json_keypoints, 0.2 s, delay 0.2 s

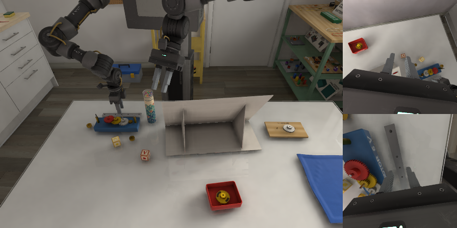R 350 -184 44, 0 0 -100, -97 -23 0, 35. L 540 124 344, 56 -16 -81, -28 -96 0, 29. Base. Camera 1126 356 758, -72 -24 -65, -27 96 -5
{"right": {"points": [350.3, -183.6, 164.1, 377.3, -177.5, 44.1, 323.4, -190.2, 44.1]}, "left": {"points": [473.1, 143.9, 441.5, 533.7, 100.6, 344.2, 547.3, 147.9, 344.1]}, "base": [0.0, 0.0, 0.000]}

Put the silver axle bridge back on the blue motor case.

{"right": {"points": [350.6, -184.0, 143.3, 377.6, -177.9, 23.3, 323.8, -190.7, 23.3]}, "base": [0.1, 0.0, 0.000]}
